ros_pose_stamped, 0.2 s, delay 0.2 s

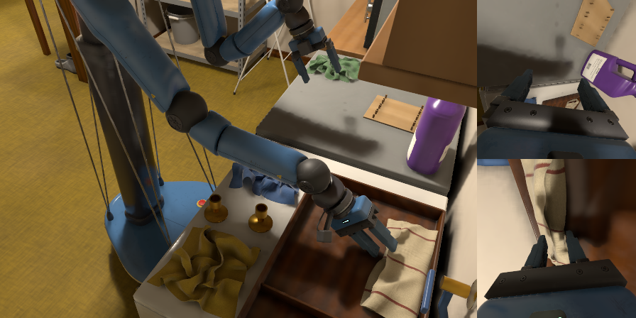R 814 -231 888, 80 0 -60, -60 0 -80, 38. L 513 191 1021, 53 0 -85, 85 9 53, 90. Base. Camera 770 -835 1610, -34 66 -67, 89 46 0
right_pose: {position: {x: 0.8139, y: -0.2315, z: 0.8881}, orientation: {x: -0.632, y: 0.633, z: -0.316, w: 0.316}}
right_gripper: {position: 0.0383}
left_pose: {position: {x: 0.5135, y: 0.1914, z: 1.0207}, orientation: {x: 0.650, y: 0.709, z: 0.184, w: 0.203}}
left_gripper: {position: 0.0899}
base: {forward: 0.0000, left: 0.0000, turn_left: 0.000}

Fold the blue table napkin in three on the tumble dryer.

right_pose: {position: {x: 0.7964, y: -0.2313, z: 0.8898}, orientation: {x: -0.635, y: 0.633, z: -0.315, w: 0.312}}
left_pose: {position: {x: 0.5134, y: 0.1915, z: 1.0208}, orientation: {x: 0.650, y: 0.709, z: 0.184, w: 0.203}}
